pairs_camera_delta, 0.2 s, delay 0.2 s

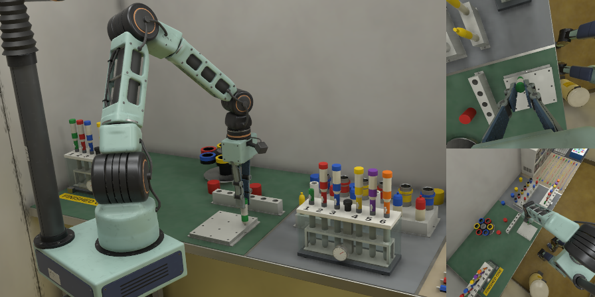R 55 140 1700, 7 95 31, -51 30 -80, 20. Base. Camera 1640, -7 -94 -32

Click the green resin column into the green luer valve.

position x=-1 y=-57 z=-23 grip=-20 | base forward=+0 left=+0 turn_left=+0.0
